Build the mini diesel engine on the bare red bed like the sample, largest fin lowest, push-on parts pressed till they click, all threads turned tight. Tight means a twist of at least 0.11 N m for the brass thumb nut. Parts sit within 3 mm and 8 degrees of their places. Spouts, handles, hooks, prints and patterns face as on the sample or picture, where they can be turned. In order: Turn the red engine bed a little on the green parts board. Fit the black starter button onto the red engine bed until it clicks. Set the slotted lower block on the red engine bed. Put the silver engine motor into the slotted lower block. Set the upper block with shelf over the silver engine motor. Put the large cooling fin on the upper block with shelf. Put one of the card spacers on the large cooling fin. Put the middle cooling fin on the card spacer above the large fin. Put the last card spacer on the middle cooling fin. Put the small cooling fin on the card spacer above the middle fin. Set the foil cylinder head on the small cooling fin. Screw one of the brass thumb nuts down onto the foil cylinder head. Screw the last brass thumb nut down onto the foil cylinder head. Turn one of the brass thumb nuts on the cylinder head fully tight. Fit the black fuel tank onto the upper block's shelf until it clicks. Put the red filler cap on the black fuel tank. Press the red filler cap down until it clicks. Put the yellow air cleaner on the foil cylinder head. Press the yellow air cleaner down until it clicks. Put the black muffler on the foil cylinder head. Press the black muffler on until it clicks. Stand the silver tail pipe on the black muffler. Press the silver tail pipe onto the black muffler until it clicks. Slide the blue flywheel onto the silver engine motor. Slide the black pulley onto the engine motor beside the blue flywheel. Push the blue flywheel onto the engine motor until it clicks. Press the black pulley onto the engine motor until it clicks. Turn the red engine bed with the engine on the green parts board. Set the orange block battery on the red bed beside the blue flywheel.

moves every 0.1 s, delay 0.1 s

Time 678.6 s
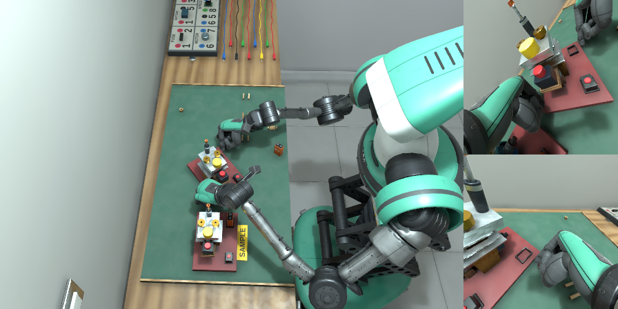C556 R487784453473591468418496557000t521544580i517547624m507544574r490540566l478539560e583785494 L482784402498600505580505440000t521456580i517449625m506456575r490460566l478462560e558766328

R492499496499493501500 L509500506501495499500
R493499497499493501500 L509500506500495499500i501504499
R493498497499494501500i499504501 L509500506501495499500
R495498496499496501500i499504501 Li501505498
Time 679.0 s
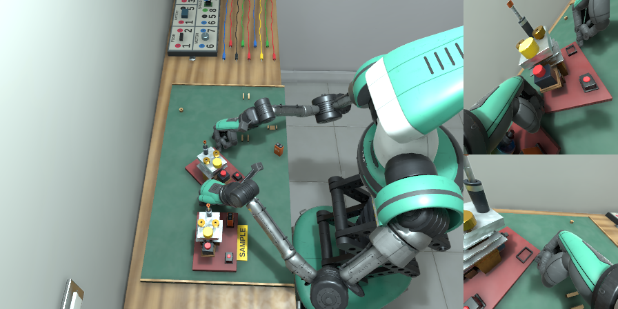C556 R485784453476591466413496550000t521544580i518546624m507544574r490540566l478539560e582784495 L484784402498600505585504447000t521456580i517449626m506456575r490460566l478462560e559767328

Li501507498
Ri499505502
Li501506498
Ri499504501 L503499505500500500500
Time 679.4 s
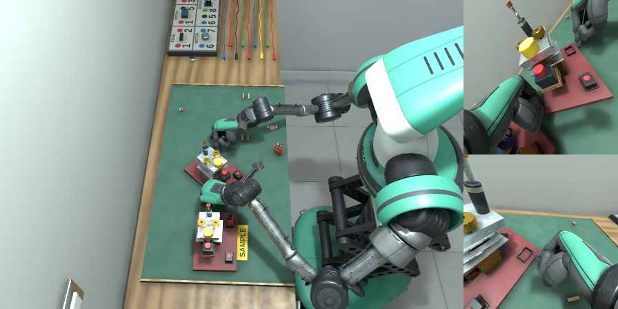C556 R484784452476591466413496549000t521544580i517549625m507544574r490540566l478539560e582783495 L485784402498600505585504448000t521456580i517452624m506456575r490460566l478462560e559768328

hold
Ri500501500
Li500502499
L502499503
